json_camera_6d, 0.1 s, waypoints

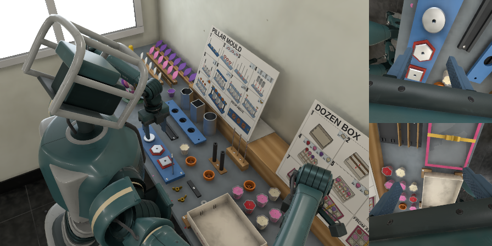R 270 275 832, 2 75 66, -66 50 -55, 110. L -113 36 1322, 1 75 66, 82 -39 43, 62. Base. Camera 992, -1 -75 -66
{"right": {"position": [0.270, 0.275, 0.832], "rotation": [0.749, 0.430, -0.505, -0.663, 0.504, -0.554], "gripper": 0.110}, "left": {"position": [-0.113, 0.036, 1.322], "rotation": [-0.579, -0.535, 0.616, 0.815, -0.392, 0.426], "gripper": 0.062}, "base": [0.000, 0.000, 0.000]}

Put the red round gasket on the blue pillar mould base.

{"right": {"position": [0.270, 0.274, 0.832], "rotation": [0.749, 0.429, -0.505, -0.663, 0.503, -0.555], "gripper": 0.110}, "left": {"position": [-0.124, -0.041, 1.402], "rotation": [-0.885, -0.299, 0.358, 0.466, -0.590, 0.660], "gripper": 0.068}, "base": [0.000, 0.000, 0.001]}
